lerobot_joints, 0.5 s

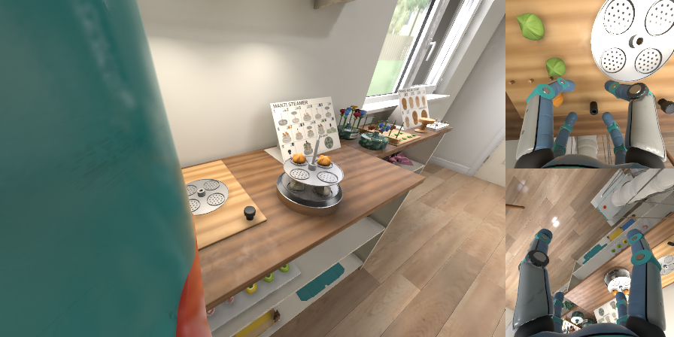R joints 92 33 -49 93 98 -115 -8, 412 -74 505, 0 0 -100, 0 100 0, 126, tips 0 -73 123, 72 0 123, 0 72 123, -72 0 123. L joints -48 35 29 129 -131 91 28, 84 519 134, 0 0 -100, 79 62 0, 61, tips 0 37 123, 37 0 123, 0 -37 123, -37 0 123. Torso joints 612. Base. Head 60 32. Camera 120 78 428, 42 74 -53, 87 -50 0
{"right_j1.pos": 91.8, "right_j2.pos": 32.6, "right_j3.pos": -48.6, "right_j4.pos": 92.9, "right_j5.pos": 98.2, "right_j6.pos": -114.7, "right_j7.pos": -8.2, "right_grip.pos": 100, "right_thumb_x.pos": 0.0, "right_thumb_y.pos": -72.6, "right_thumb_z.pos": 123.2, "right_index_x.pos": 72.4, "right_index_y.pos": 0.0, "right_index_z.pos": 123.3, "right_middle_x.pos": 0.0, "right_middle_y.pos": 72.4, "right_middle_z.pos": 123.3, "right_ring_x.pos": -72.4, "right_ring_y.pos": 0.0, "right_ring_z.pos": 123.3, "left_j1.pos": -48.2, "left_j2.pos": 34.6, "left_j3.pos": 28.9, "left_j4.pos": 128.7, "left_j5.pos": -130.7, "left_j6.pos": 90.9, "left_j7.pos": 27.9, "left_grip.pos": 48, "left_thumb_x.pos": 0.0, "left_thumb_y.pos": 36.9, "left_thumb_z.pos": 123.1, "left_index_x.pos": 36.8, "left_index_y.pos": 0.0, "left_index_z.pos": 123.3, "left_middle_x.pos": 0.0, "left_middle_y.pos": -37.0, "left_middle_z.pos": 123.4, "left_ring_x.pos": -37.1, "left_ring_y.pos": 0.0, "left_ring_z.pos": 123.3, "t1.pos": 611.6, "forward.pos": 0.0, "left.pos": 0.0, "turn_left.pos": 0.0, "pan.pos": 60.0, "tilt.pos": 31.9}

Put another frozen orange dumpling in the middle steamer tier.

{"right_j1.pos": 91.9, "right_j2.pos": 32.6, "right_j3.pos": -48.6, "right_j4.pos": 92.8, "right_j5.pos": 98.2, "right_j6.pos": -114.7, "right_j7.pos": -8.3, "right_grip.pos": 100, "right_thumb_x.pos": 0.0, "right_thumb_y.pos": -72.5, "right_thumb_z.pos": 123.2, "right_index_x.pos": 72.3, "right_index_y.pos": 0.0, "right_index_z.pos": 123.3, "right_middle_x.pos": 0.0, "right_middle_y.pos": 72.3, "right_middle_z.pos": 123.3, "right_ring_x.pos": -72.3, "right_ring_y.pos": 0.0, "right_ring_z.pos": 123.3, "left_j1.pos": -62.0, "left_j2.pos": 17.0, "left_j3.pos": 25.0, "left_j4.pos": 132.2, "left_j5.pos": -140.7, "left_j6.pos": 80.2, "left_j7.pos": 33.3, "left_grip.pos": 48, "left_thumb_x.pos": 0.0, "left_thumb_y.pos": 37.0, "left_thumb_z.pos": 123.0, "left_index_x.pos": 37.1, "left_index_y.pos": 0.0, "left_index_z.pos": 123.2, "left_middle_x.pos": 0.0, "left_middle_y.pos": -37.4, "left_middle_z.pos": 123.3, "left_ring_x.pos": -37.2, "left_ring_y.pos": 0.0, "left_ring_z.pos": 123.2, "t1.pos": 611.5, "forward.pos": 0.0, "left.pos": 0.0, "turn_left.pos": 0.0, "pan.pos": 59.9, "tilt.pos": 31.9}
